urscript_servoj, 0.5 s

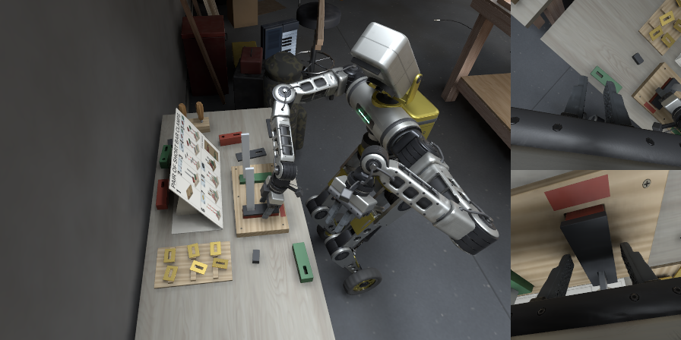R joints 90 -4 -111 76 74 -70 96, 488 64 57, 34 -6 -94, 17 98 0, 66. L joints 123 79 -91 122 90 -102 -119, 385 358 329, 40 14 -91, 34 -94 0, 24. Torso joints 365. Base. Camera 726 796 1102, -18 -65 -74, -96 28 -1
servoj([1.5759, -0.0624, -1.9433, 1.3325, 1.2943, -1.2227, 1.6816]) # right
rq_move(102) # right
servoj([2.1519, 1.3840, -1.5881, 2.1379, 1.5716, -1.7751, -2.0817]) # left
rq_move(200) # left
set_torso([0.365])
set_base([0.000, 0.000, 0.0000])

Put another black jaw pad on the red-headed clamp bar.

servoj([1.6802, -0.0442, -1.9065, 1.4144, 1.3716, -1.2766, 1.6998]) # right
servoj([2.1602, 1.3764, -1.5823, 2.1270, 1.5799, -1.7858, -2.0850]) # left
set_torso([0.360])
